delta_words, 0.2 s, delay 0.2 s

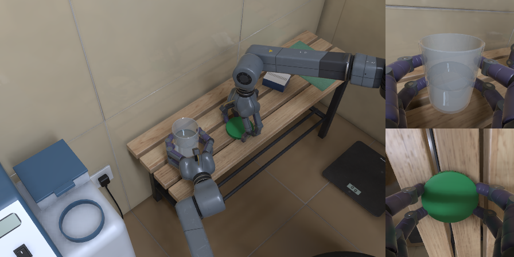R 159 1060 877, 0 100 0, -54 0 84, 81, tips 24 -49 175, 22 51 175, -22 49 175, -22 -48 175. L -34 1024 793, -28 13 95, 96 0 29, 77, tips 22 49 175, 22 -48 175, -22 -46 175, -22 49 176. Camera 1528, -1 77 63, 100 1 0

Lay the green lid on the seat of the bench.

R right 0 tipaway 0 open 6t500496500i500504500m500504500r500497500 L near 1 tipaway 0 open 6t500504500i500497501m500497501r500502500
